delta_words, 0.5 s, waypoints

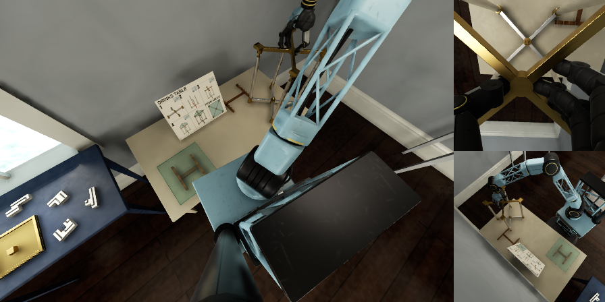R 349 519 842, 0 100 0, -61 0 79, 27, tips 0 -36 175, 30 38 178, 0 14 174, -30 42 178. Base. Camera 1615, 0 91 41, 100 0 0

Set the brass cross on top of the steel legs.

R left 1 down 17 tipaway 0 close 14t500529490i500477495m500496499r500479496
